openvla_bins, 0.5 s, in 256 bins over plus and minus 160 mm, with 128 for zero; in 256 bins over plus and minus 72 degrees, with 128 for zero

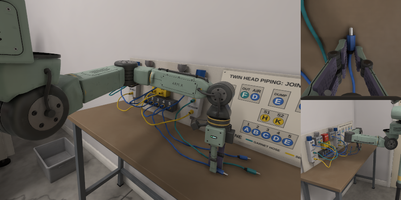R 215 219 483, 2 97 22, -61 19 -77, 14. Base. Camera 353, 8 -95 -29

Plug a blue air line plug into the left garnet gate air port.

121 88 116 128 127 128 0 128 128 128
